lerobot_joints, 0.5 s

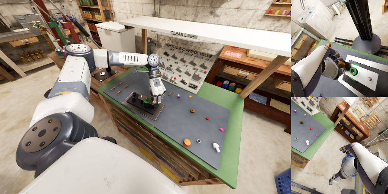R joints 72 111 -23 140 -68 86 -141, 290 -345 1195, 0 0 -100, 100 0 0, 96, tips 15 -12 123, 21 106 124, 4 106 125, -13 107 122, -28 104 102. L joints 98 57 -107 98 131 -79 -93, 452 239 960, 0 0 -100, 57 82 0, 16, tips 19 -30 124, 24 -62 125, 5 -60 124, -10 -40 62, -21 -39 56. Torso joints 692. Base. Head 37 47. Camera 114 49 1403, 54 41 -73, 60 -80 0
{"right_j1.pos": 72.2, "right_j2.pos": 110.8, "right_j3.pos": -22.9, "right_j4.pos": 139.5, "right_j5.pos": -68.5, "right_j6.pos": 86.1, "right_j7.pos": -141.4, "right_grip.pos": 100, "right_thumb_x.pos": 15.0, "right_thumb_y.pos": -12.0, "right_thumb_z.pos": 123.1, "right_index_x.pos": 21.1, "right_index_y.pos": 105.6, "right_index_z.pos": 124.2, "right_middle_x.pos": 4.0, "right_middle_y.pos": 106.3, "right_middle_z.pos": 125.3, "right_ring_x.pos": -12.5, "right_ring_y.pos": 106.7, "right_ring_z.pos": 121.6, "right_little_x.pos": -28.1, "right_little_y.pos": 104.4, "right_little_z.pos": 102.2, "left_j1.pos": 97.5, "left_j2.pos": 57.2, "left_j3.pos": -106.5, "left_j4.pos": 97.6, "left_j5.pos": 130.5, "left_j6.pos": -78.9, "left_j7.pos": -92.6, "left_grip.pos": 17, "left_thumb_x.pos": 19.2, "left_thumb_y.pos": -30.2, "left_thumb_z.pos": 123.8, "left_index_x.pos": 24.2, "left_index_y.pos": -62.3, "left_index_z.pos": 124.8, "left_middle_x.pos": 4.6, "left_middle_y.pos": -60.1, "left_middle_z.pos": 124.0, "left_ring_x.pos": -9.7, "left_ring_y.pos": -40.3, "left_ring_z.pos": 62.2, "left_little_x.pos": -21.0, "left_little_y.pos": -39.3, "left_little_z.pos": 55.6, "t1.pos": 691.7, "forward.pos": 0.0, "left.pos": 0.0, "turn_left.pos": 0.0, "pan.pos": 37.0, "tilt.pos": 47.0}

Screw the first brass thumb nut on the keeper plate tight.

{"right_j1.pos": 72.3, "right_j2.pos": 110.8, "right_j3.pos": -22.5, "right_j4.pos": 139.8, "right_j5.pos": -68.3, "right_j6.pos": 86.2, "right_j7.pos": -141.2, "right_grip.pos": 100, "right_thumb_x.pos": 14.9, "right_thumb_y.pos": -12.0, "right_thumb_z.pos": 123.1, "right_index_x.pos": 21.1, "right_index_y.pos": 105.6, "right_index_z.pos": 124.3, "right_middle_x.pos": 3.9, "right_middle_y.pos": 106.3, "right_middle_z.pos": 125.3, "right_ring_x.pos": -12.6, "right_ring_y.pos": 106.7, "right_ring_z.pos": 121.6, "right_little_x.pos": -28.1, "right_little_y.pos": 104.3, "right_little_z.pos": 102.2, "left_j1.pos": 96.8, "left_j2.pos": 45.5, "left_j3.pos": -106.0, "left_j4.pos": 91.8, "left_j5.pos": 125.1, "left_j6.pos": -100.2, "left_j7.pos": -124.3, "left_grip.pos": 0, "left_thumb_x.pos": 14.7, "left_thumb_y.pos": -61.0, "left_thumb_z.pos": 110.6, "left_index_x.pos": 21.0, "left_index_y.pos": -44.2, "left_index_z.pos": 118.2, "left_middle_x.pos": 5.3, "left_middle_y.pos": -48.2, "left_middle_z.pos": 119.0, "left_ring_x.pos": -9.6, "left_ring_y.pos": -40.8, "left_ring_z.pos": 58.0, "left_little_x.pos": -20.6, "left_little_y.pos": -40.7, "left_little_z.pos": 52.4, "t1.pos": 692.1, "forward.pos": 0.0, "left.pos": 0.0, "turn_left.pos": 0.0, "pan.pos": 36.9, "tilt.pos": 47.0}
